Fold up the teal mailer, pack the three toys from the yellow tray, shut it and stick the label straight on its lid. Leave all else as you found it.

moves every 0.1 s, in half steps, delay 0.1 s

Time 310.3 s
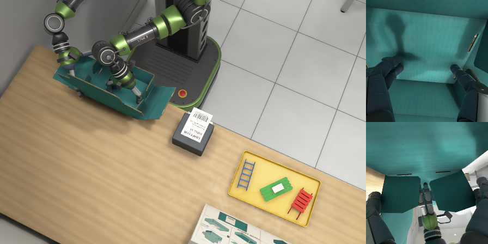C571 R424860423572562468540500592126t500403631i512595633m488595633e440807525 L453864404492599488590502456096t500558645i512445646m488443646e516803462

L504476503i500496500
Rm500501500 Li500499500
Rt500501500m500500501
Rt500499500m500501500 L502496502i500501500
Rt500496498i500504498m500504498
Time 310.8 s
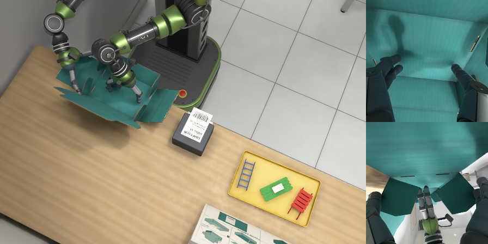C571 R424860423572562468540500592126t500404632i512595633m488595633e440807525 L453861404492599488590502456101t500559646i512441646m488443646e517803463

hold
Rt500498498m500503498
hold
hold
R489510505504488499500t500498498i500502498m500502498 L510512503
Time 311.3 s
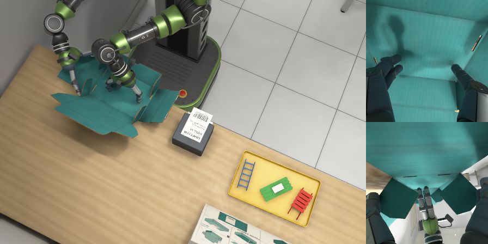C571 R424860422572562468540500592126t500400629i512599631m488599631e440807525 L453861404492599488590502456100t500559646i512442646m488443646e517803463

R477520507508478497500 L514526502
R473524507510472497500t500497498 L514534502
R483522504508472497500 L508530501
R504516499502478498500
R523510495494484501500 L506520503
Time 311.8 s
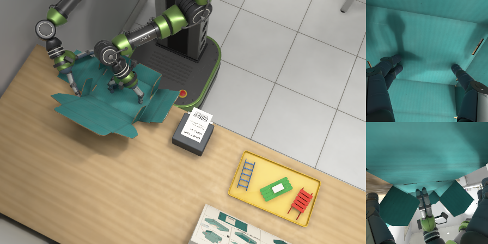C571 R420864424577561483525495597126t500398628i512601629m488600630e433806515 L455864405492599488590502456101t500560645i512442646m488443646e518803463

R530504502481494506500 Lt500499500i500500501
R527500508473504509500
R527500510473514507500
R530500504481524506500
R531498498490530503500t500501501 Lt500498501
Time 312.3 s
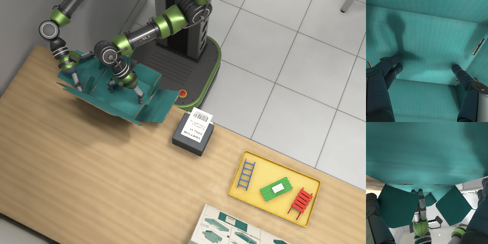C571 R425865424575561475526509596126t500397627i512601629m488600630e439807522 L455864404492599488590502456101t500560645i512442646m488443646e517803463

R529494492498532502500 Li500500502
R520482488506526497500t500502501
R512472485513518494500 Li500501502
R506474489513508494500t500502502 Lt500498501
R503484492
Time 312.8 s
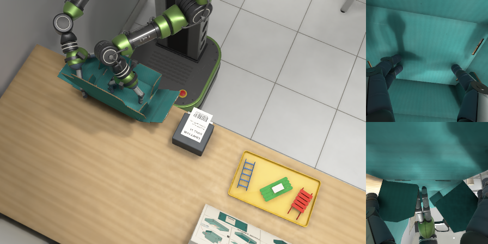C571 R429863423569561462544506590126t500400629i512601629m488600630e443806529 L455864404492599488590502456100t500559645i512442647m488443646e518803463

hold
Rt500501500m500501499
Rt500501500
Rt500499499i500495503 Lt500498502
R500494498i500487508m500501500
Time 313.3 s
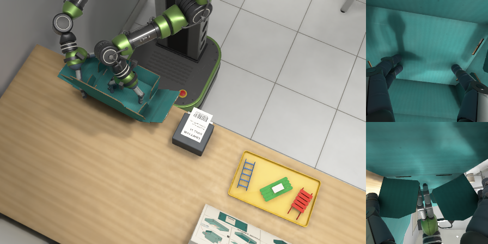C571 R429862422570561464544504590126t500400629i512601629m488601630e443807529 L455864404492599488590502456100t500560645i512442647m488443646e518803463

R500492498i500487508m500500501
R498490498502500500500t500504503i500501499m500497502
R496488497502500498500t500507506i500505498m500494504 Li500502500m500502500
R496488497t500507505m500495503 Lt500493501i500506501m500506501
R496488497502500498500t500506504i500500501m500496502 Lt500487501i500510501m500510501
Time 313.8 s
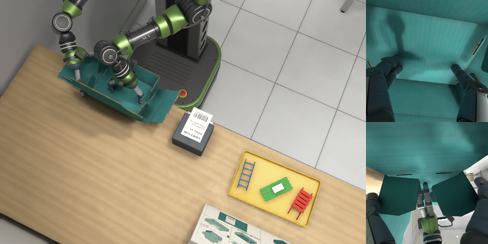C571 R428860422570561464544503590126t500401630i512596633m488599631e442807528 L455864405492599488590502456100t500559646i512442647m488443646e517803463

R496490497504500499500t500503502i500498501 Lt500486500i500511501m500509501
R496490497m500498502 Lt500488500i500510501m500504500
Rt500501501i500498500m500498502 Lt500491500i500508501m500498500
Ri500499500m500497502 Lt500494501i500507501m500495500
Lt500496501i500506501m500495500
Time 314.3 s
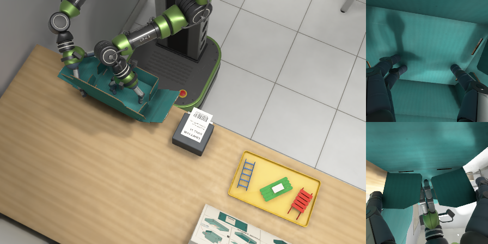C571 R427858422571561465544501590126t500405632i512594634m488598632e442807527 L455864404492599488590502456095t500558645i512440646m488450647e517803463

Lt500497501i500505501m500495499
Rt500502501m500497502 Lt500498501i500504501
Ri500499501 Lt500498501i500503502m500497500
Lt500499501i500502501m500498500
Rm500496503
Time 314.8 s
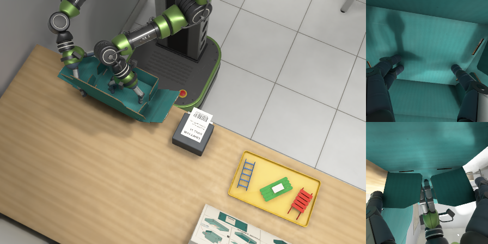C571 R427858422571561465544501590126t500406633i512593635m488596633e442807527 L455864404492599488590502456099t500559645i512441646m488444647e517803463

R502500498500502500500t500502501i500499501 Lm500499500
hold
R504500499i500499500m500496502
R504500499500502500500i500499500m500495503
Rt500502501i500498500 Li500501501
Rt500505503i500496502m500493504
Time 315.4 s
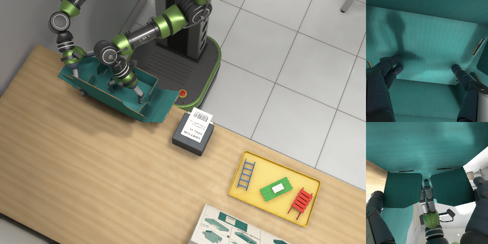C571 R427858422571561464544501590126t500406633i512591636m488595633e442807528 L455864404492599488590502456100t500559645i512442646m488443647e517803463

Ri500496502m500492504
Rt500505504i500496502m500492505
Rt500506504i500496502m500492505
Rt500506504i500496502
Rt500507504i500496503m500492505
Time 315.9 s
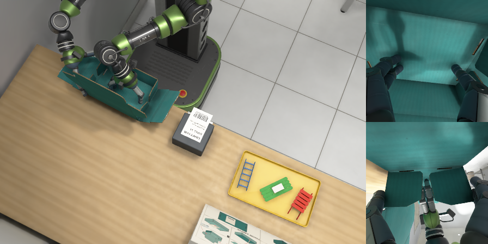C571 R427858422571561464545501589126t500410636i512586638m488591636e442807528 L455864404492599488590502456100t500559645i512442646m488443647e517803463

Rt500507504i500496503m500491505
Rt500508504i500495502m500490505
Rt500508504i500495502m500490505
Rt500508504i500493503m500491505
Rt500507504i500493504
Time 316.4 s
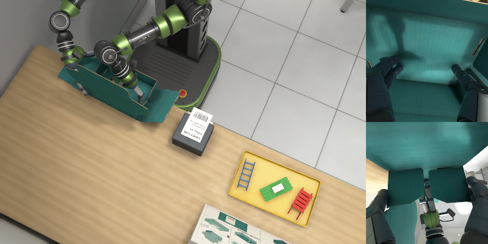C571 R427858422571561464545501589126t500416639i512581641m488585639e442807528 L455864404492599488590502456100t500559645i512442646m488443647e517803463

Rt500507504i500492504
Rt500508504i500491504m500494503
Ri500489504
hold
Rt500507503i500489504m500497501
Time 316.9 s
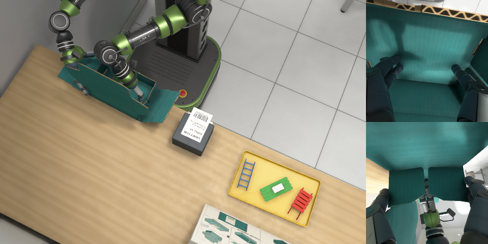C571 R427858422571561464545501589126t500417640i512578643m488582641e442807528 L455864404492599488590502456100t500560645i512442646m488443647e517803463

Rt500504502i500494503m500498501 Lt500499501m500499500
Rt500501500i500499500m500500501 Lt500500501i500500501m500498500
R504504497t500499499i500501499m500501499 Lt500501501i500499501
Lt500501500m500498500
R503502496 L506516503i500498501
Rt500501501 L506512503
Rt500498499i500504499m500502500 L506504503t500502500
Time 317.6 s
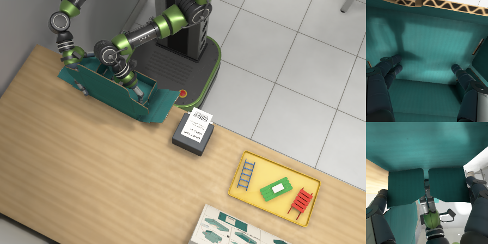C571 R427858421571561464545501589126t500414638i512581641m488585639e442807528 L455864405492599488590502456101t500560645i512442646m488441647e517803463

Rt500503502i500499501m500497502 L506494503i500497501
Rt500510505i500493504m500491505 L506476503501502504500
Rt500509504i500493503 L507446505503504510500
Rt500506503m500491504 L509418507506506519500i500501500
Rt500501501i500499501m500497502 L513396510510510528500t500499500
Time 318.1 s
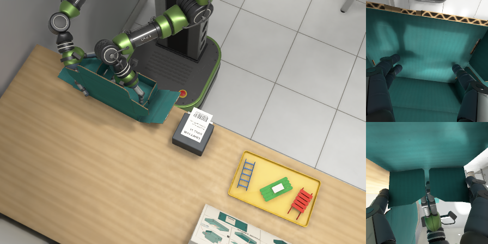C571 R427858421571561464545501589126t500418640i512580642m488583640e442807528 L455859405488599490589506455104t500561645i512439647m488441647e521804464

Rt500499500i500501500m500499501 L521386511515512536500
Rt500498500i500503499m500501500 L527386512520512545500
L543400512527512554500
Rt500499500 L559416510538512565500
Rm500499501 L576432508549512575500
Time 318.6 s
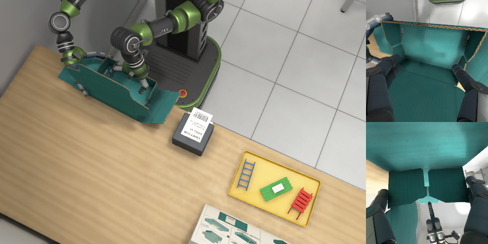C571 R427858421571561464545501589126t500414639i512582642m488585640e442807528 L460836407458590506578539451103t500560645i512440647m488441647e532806469

L584440507554512582500
Rt500500499 L589450512554512584500
Rt500499499 L596460519548510583500
L604474534538506582500
Ri500501500m500498501 L617488548526500578500
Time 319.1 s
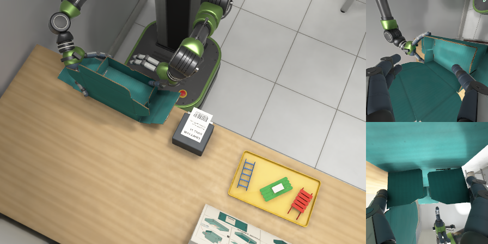C571 R427858421571561464545501589126t500412637i512582641m488587639e442807528 L478824411418543538534590471103t500560645i512440647m488441647e539807477

Rt500501501 L616510554513498570500
L604538550498496558500
L580568535482496544500
L556596517468496528500
L538614503457496519500
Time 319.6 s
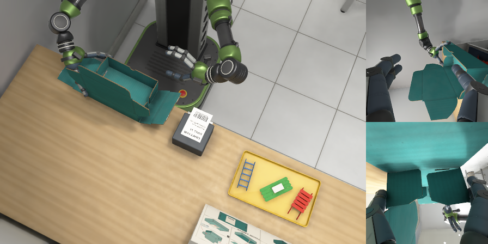C571 R427858421570561464545501589126t500411637i512583641m488587639e442807528 L500829420407501537490596474103t500560645i512440647m488441647e536806488

Rm500499501 L529618494454494512500
L514604484454492510500
L494572467460490509500
Rm500498501 L474540452469486508500
L463516445476484511500
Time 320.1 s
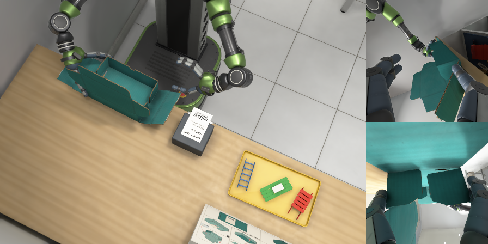C571 R427858421570561464545501589126t500411637i512583641m488588639e442807528 L503850416405502532483581444103t500560645i512440647m488441647e536806485

L462498453486484516500
L470482470497486526500
L473472488510488532500
L474470501520492535500
L475474505520496529500
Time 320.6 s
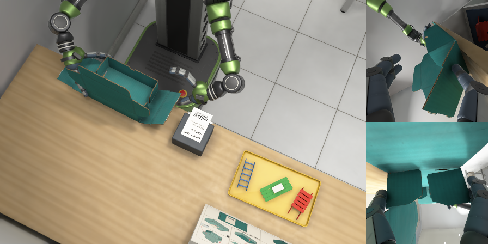C571 R427858421570561464545501589126t500411637i512583641m488588639e442807528 L496848408403487522476575439103t500560645i512440647m488441647e537806483

L483484504514498518500
hold
hold
hold
hold
hold
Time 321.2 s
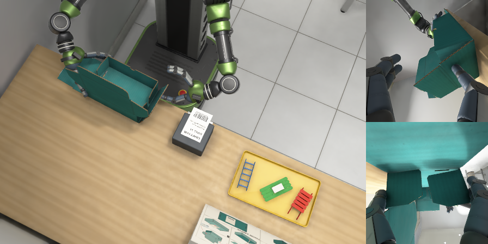C571 R427858421570561464545501589126t500411637i512583641m488588639e442807528 L493845408405476519469577444103t500560645i512440647m488441647e537806483

R501498504
hold
Lt500500501
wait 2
R502500502
hold
R500500500t500501500m500499500
Rt500499500i500501500m500501500 Lt500500499
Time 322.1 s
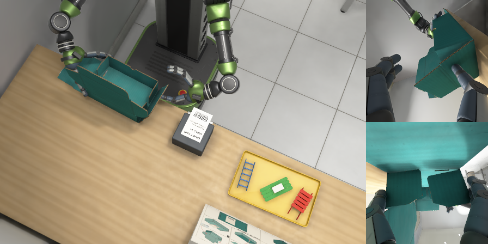C571 R427858421570561464545501589126t500411637i512583641m488588639e442807528 L493845408405476519469577444103t500561646i512440647m488441647e537806483

R498500498t500498498i500502498m500502498
R499500496t500497497i500504497m500503497
Rt500496497i500505496m500503497
Rt500496497i500507495
hold
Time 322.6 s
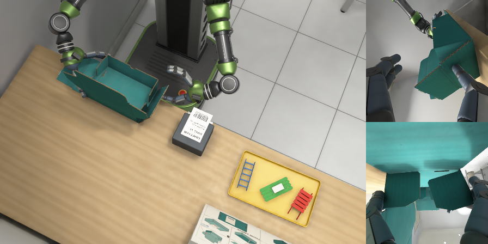C571 R427858421571561464545501589126t500406633i512587638m488593634e442807527 L493845408405476519469577444103t500561645i512440647m488441647e537806483

Ri500499501m500501500
Rt500505503i500493504m500497502
Rt500511507i500489506m500492505
Rt500515509i500487506m500487507 L500498502500500502500t500503501i500497500m500496500
Rt500511507i500492504m500490506 L496496499509498509500t500505501i500496500m500495500
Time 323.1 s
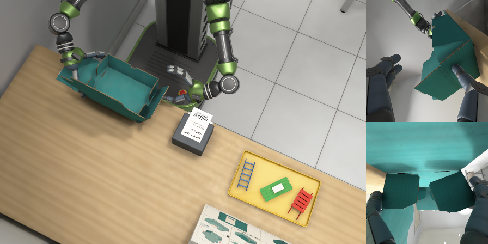C571 R427858420570561464545501589126t500408634i512583640m488592635e442807527 L493845408405476519469577444103t500561645i512440647m488441647e537806483

Rt500507504i500495503 L490494497518496518500t500506501
Rt500502501i500498502m500497502 L487496494525496525500t500504500
Rt500505503i500496503m500495503 L485498494525498525500
Rt500503503i500497502m500496503 L488500496518500518500
Rt500503502i500498501m500497502 L492498501
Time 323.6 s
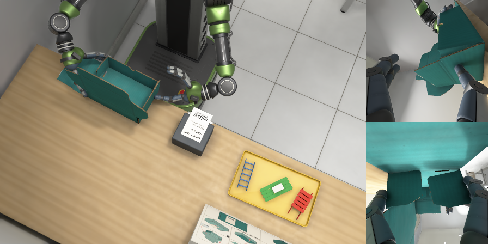C571 R427858420570561464545501589126t500412637i512577644m488587639e442807527 L491845407409461513459579454114t500568646i512437647m488436647e538807479

Rt500503502i500499501 Lt500499500
Rt500503502i500500501m500498501 Lt500498500
Ri500501500 Lt500497500
Rt500503502m500499501 L497498504502500502500t500496500i500502500m500502500
L494498497512498500500t500489500i500510499m500511499
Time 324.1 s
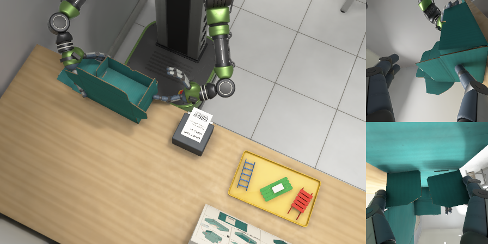C571 R427858421570561464545501589126t500410637i512578645m488587639e442807527 L491845406410459512458579456113t500567645i512437647m488436647e538807479

Rt500503502 L491498489525494497500t500487500i500511499
L488498484533492494500t500487500i500511499m500511499
L486496482537490495500t500487500i500512500m500512500
Rm500497502 L486496482539490495500t500487500i500513500m500513500
L486496480537488493500t500487500i500513500m500513500
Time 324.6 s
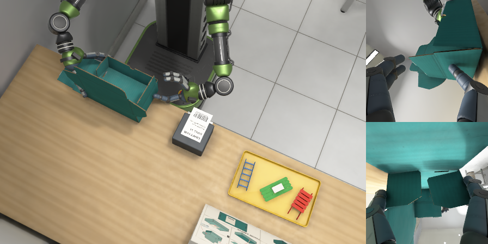C571 R427858421570561464545501589126t500410637i512578644m488588638e442807527 L489844403408460499463588470081t500550645i512452646m488452646e538806483

Ri500501500 L486500484531490492500t500497500i500501500m500501500
L488502486526490489500t500495500i500503500m500504500
L487504490520492488500t500491500i500507500m500507500
L487506492518492486500t500485498i500513499m500512499
Ri500499500 L487508492516492486500t500486498i500512499m500512499
